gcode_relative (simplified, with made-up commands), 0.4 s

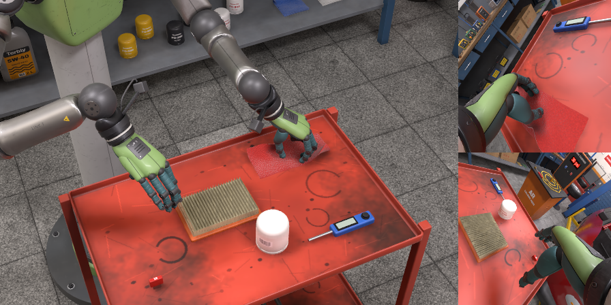R 559 -315 191, 0 0 -100, 100 0 0, 96, tips 15 -12 123, 21 106 124, 4 106 125, -13 107 122, -28 104 102. L 661 68 16, -2 -2 -100, -89 -46 3, 34, tips 15 -24 124, 24 -72 125, 6 -74 125, -10 -40 66, -21 -39 60. Camera 1258 -973 1275, -42 55 -72, 81 59 -2

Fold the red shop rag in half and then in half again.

T2 G91 G1 X-4.9 Y-2.6 Z0.1 A0.2 B-0.4 C0.0 S53.4
T2 M100 (thumb) 0.9 5.7 0.0
T2 M100 (index) 0.0 -8.0 -0.4
T2 M100 (middle) 0.0 -7.3 0.0
